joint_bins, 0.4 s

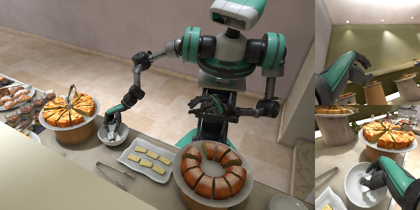R joints 4 66 0 109 20 -76 121, 519 -518 79, 53 2 -85, 4 -100 0, 10, tips 15 29 124, 15 65 125, 6 42 73, -10 41 66, -21 40 59. L joints 32 9 -41 104 -6 6 41, 526 -145 281, 54 -83 -14, -21 2 -98, 21, tips 15 -29 125, 24 -64 126, 7 -65 125, -10 -40 66, -21 -39 59. Torso joints 204. Camera 1218 -126 809, -78 -18 -60, -23 97 0

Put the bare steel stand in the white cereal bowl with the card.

127 136 144 143 142 109 123 26 128 128 128 128 128 128 128 129 129 128 128 128 128 128 129 128 128 128 128 128 128 128 55 128 128 128 128 128 128 128 128 128 128 128 128 128 128 128 128
